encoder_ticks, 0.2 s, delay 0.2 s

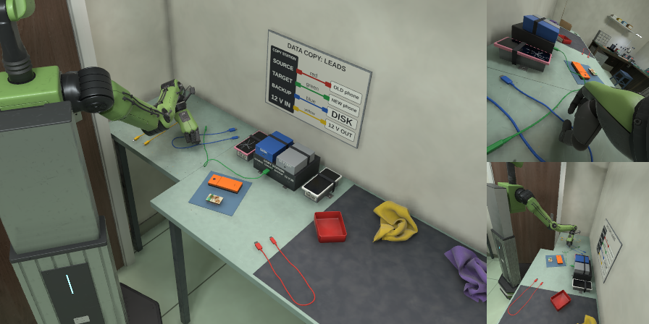R joints 28 29 52 -114 149, 403 -490 25, 1 -12 -99, -98 -21 2, 7, tips 18 32 106, 18 63 108, 6 43 74, -10 40 66. Torso joints 775. Base. Camera -1226 -241 1305, 74 -20 -65, -26 -97 1
2372,2376,2636,751,3739,7,18,32,106,18,63,108,6,43,74,-10,40,66,775,0,0,2048

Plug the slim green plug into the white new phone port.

2372,2372,2630,750,3744,7,18,31,106,18,62,108,6,44,75,-10,40,66,775,0,0,2048
